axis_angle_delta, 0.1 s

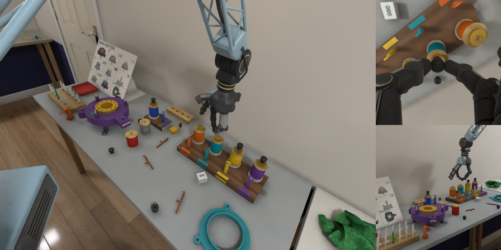R 415 -592 184, 6 0 -100, 100 -1 6, 17, tips 0 -23 175, 30 98 176, 0 18 177, -30 98 176. Base. Camera -113 -321 645, 75 -22 -63, -22 -97 8

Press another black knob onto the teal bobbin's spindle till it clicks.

position: 0.3 -2.5 -0.8; rotation: -0.10 0.10 -0.99 3.5; gripper: 0.3; thumb: 0.0 0.7 -0.3; index: 0.0 0.0 0.0; middle: 0.0 -1.1 -0.5; ring: 0.0 0.0 0.0
base: 0.0 0.0 0.0
